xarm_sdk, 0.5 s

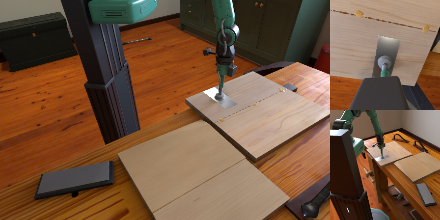R 463 -88 19, -1 -1 -100, -51 -86 1, 0. Camera 460 -851 566, -24 74 -63, 96 26 -6
arm.set_servo_cartesian([462.6, -87.6, 18.7, 179.2, 0.4, -30.7])
arm.set_gripper_position(0)

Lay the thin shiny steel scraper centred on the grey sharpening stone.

arm.set_servo_cartesian([465.7, -88.0, 17.3, 179.2, 0.3, -30.7])
